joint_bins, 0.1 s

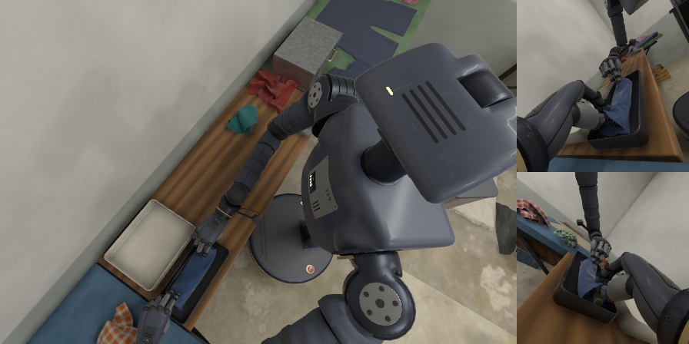R joints 14 21 -57 106 3 -18 21, 434 107 46, 40 52 -75, 46 60 66, 0, tips 15 40 124, 24 54 125, 6 54 125, -10 40 64, -21 40 56. L joints 69 32 -118 31 1 98 51, 523 240 45, -17 -58 -80, 22 77 -60, 0, tips 15 -40 124, 23 -53 125, 6 -54 125, -10 -40 63, -22 -40 56. Torso joints 717. Base. Camera 309 159 876, -8 -37 -92, -100 5 7

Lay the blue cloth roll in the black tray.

128 128 128 128 128 128 128 49 128 128 128 128 127 127 128 128 128 128 128 128 128 128 129 128 128 128 129 128 128 128 51 128 128 128 128 128 128 128 128 128 128 128 128 128 128 129 128 128 128 128
